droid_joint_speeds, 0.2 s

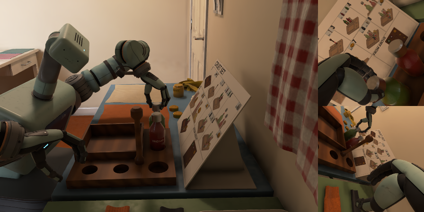R joints 137 142 -80 126 160 -75 -21, 417 -355 172, 38 14 -91, 52 79 34, 40, tips 13 13 104, 18 66 105, 4 65 105. L joints 133 65 -67 120 120 -109 111, 527 68 141, 0 0 -100, -99 17 0, 24, tips 13 -19 104, 17 -56 105, 4 -56 105. Torso joints 44. Base. Camera 671 -783 482, -15 92 -37, 99 15 -2

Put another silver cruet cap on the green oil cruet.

[0.00, -0.01, 0.00, 0.00, 0.00, 0.00, 0.00, 0.51, 0.000, 0.000, 0.000, 0.000, 0.000, 0.000, 0.000, 0.000, 0.000, -0.03, -0.01, -0.01, 0.01, -0.05, 0.02, 0.01, 0.89, 0.000, 0.000, 0.000, 0.000, 0.000, 0.000, 0.000, 0.000, 0.000, 0.000, 0.000, 0.000, 0.00]
